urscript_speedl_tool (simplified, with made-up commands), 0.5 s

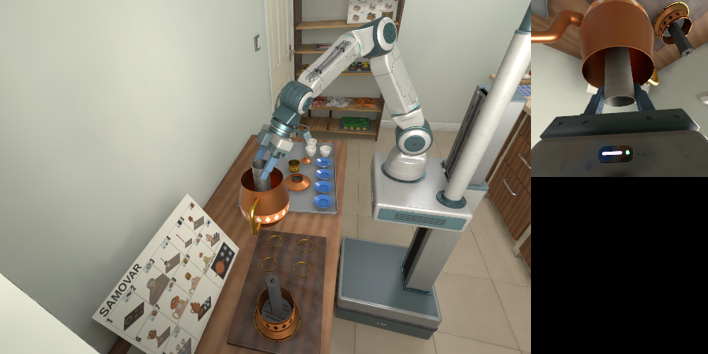R -54 444 613, -51 83 -24, 42 0 -91, 50. Camera 827, -5 61 79, 100 8 0

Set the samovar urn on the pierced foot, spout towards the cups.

speedl(in_tool([-0.106, 0.206, -0.011, 0.00, 0.00, 0.01]), a=5)
rq_move(162)
